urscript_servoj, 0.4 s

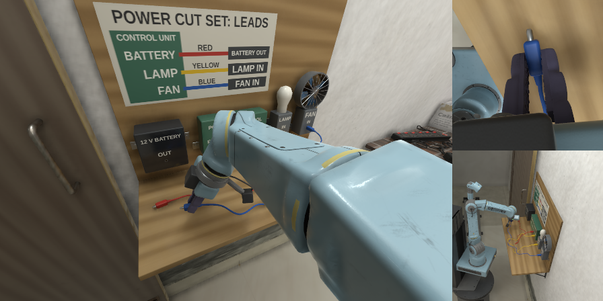R joints 29 -16 50 114 16 88 -117, 290 263 947, -8 47 -88, 98 18 1, 12. Torso joints 248. Base. Head 1 32. Camera 30 186 1258, 85 1 -53, 1 -100 0
servoj([0.5058, -0.2760, 0.8808, 1.9962, 0.2824, 1.5383, -2.0340])
rq_move(213)
set_torso([0.248])
set_base([0.000, 0.000, 0.0000])
set_head([0.0134, 0.5632])

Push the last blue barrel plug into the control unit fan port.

servoj([0.7182, -0.3578, 0.9482, 1.9669, 0.3628, 1.4455, -1.7066])
rq_move(255)
set_base([0.000, 0.000, -0.0001])
